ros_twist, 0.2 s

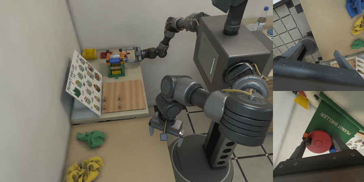R 526 -576 104, 100 0 1, 0 71 -71, 86. L 401 340 313, 1 0 -100, 84 -54 0, 110. Base. Camera 526 805 1059, -3 -71 -70, -99 10 -6

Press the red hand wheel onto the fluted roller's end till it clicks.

right_twist: {linear: {x: 0.000, y: 0.000, z: 0.000}, angular: {x: 0.00, y: 0.00, z: 0.00}}
right_gripper: {position: 0.086}
left_twist: {linear: {x: 0.000, y: 0.000, z: 0.000}, angular: {x: 0.00, y: 0.00, z: 0.00}}
left_gripper: {position: 0.110}
cmd_vel: {linear: {x: 0.001, y: 0.000}, angular: {z: 0.00}}
